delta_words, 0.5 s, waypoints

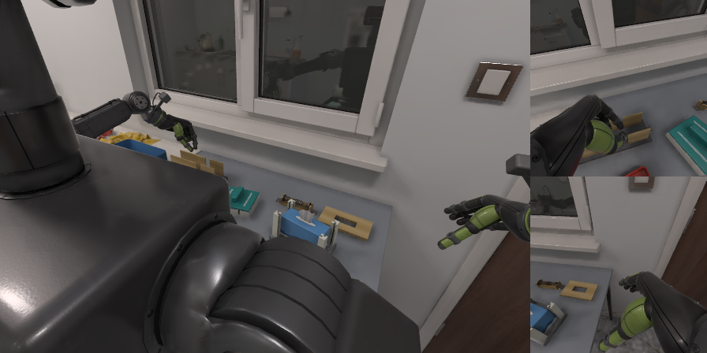R 377 337 378, -45 82 36, 62 -1 79, 96, tips 15 -12 123, 21 106 124, 4 106 125, -13 107 122, -28 104 102. L -247 388 824, 44 87 -23, -42 -3 -91, 0, tips 15 -37 124, 16 -56 124, 6 -44 73, -10 -40 65, -21 -39 58. Base. Camera 541, 2 52 85, 100 -3 0

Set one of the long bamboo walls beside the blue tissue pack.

R away 1t500500500i500500500r500500500 L left 58 down 38 away 48 ccw 4 open 4t500503501i500495501m500500501r500500502l500500501
